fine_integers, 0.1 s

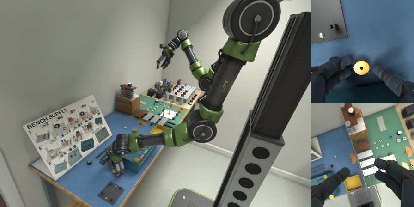R 534 -266 1243, 37 -4 -93, -26 -96 -6, 42, tips 0 -30 145, 12 29 147, -12 29 146. L 492 312 818, 0 0 -100, 96 -26 0, 34, tips 0 26 145, 12 -25 147, -12 -25 146. Base. Camera 85 817 1556, 35 -82 -46, -90 -43 9
53406,-26601,124275,-30447,4156,-5939,4173,0,-2992,14526,1151,2898,14692,-1151,2885,14635,49239,31198,81764,-24967,-19057,-24,3424,0,2643,14511,1152,-2465,14652,-1151,-2517,14620,0,0,0

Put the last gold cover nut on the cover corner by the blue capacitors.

53405,-26596,124283,-30453,4154,-5930,4162,0,-3008,14526,1151,2871,14689,-1152,2860,14620,49235,31211,81794,-24966,-19054,-23,2592,0,2243,14511,1151,-1965,14652,-1151,-2117,14620,3,13,3
